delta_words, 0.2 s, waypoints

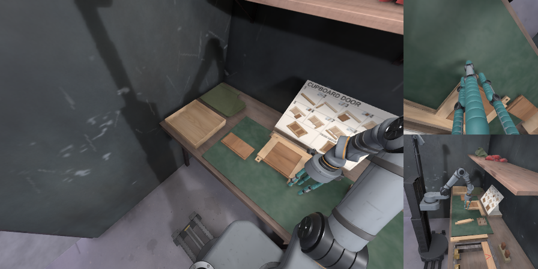R 453 714 233, -10 99 -9, -78 -14 -61, 43. Base. Camera 1589, 0 80 60, 100 0 0

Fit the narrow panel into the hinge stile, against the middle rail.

R left 19 up 21 away 19 tipaway 3 ccw 7 tipleft 3 open 12 B500500500
